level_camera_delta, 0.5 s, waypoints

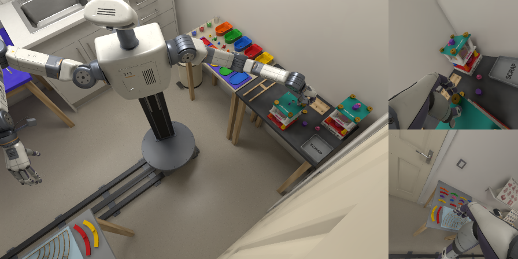R -673 871 312, 0 100 0, 30 0 -95, 96, tips 15 -12 123, 21 106 124, 4 106 125, -13 107 122, -28 104 102. L 527 1110 730, 0 100 -1, -98 0 -18, 32, tips 15 -23 125, 24 -70 125, 6 -71 125, -9 -40 64, -21 -39 58. Base. Camera 1276, -5 88 47, 100 6 0

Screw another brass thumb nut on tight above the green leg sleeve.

R500500500 L499500499500401500490t500495500i500504500m500505500r499500502l500500501 B500500500
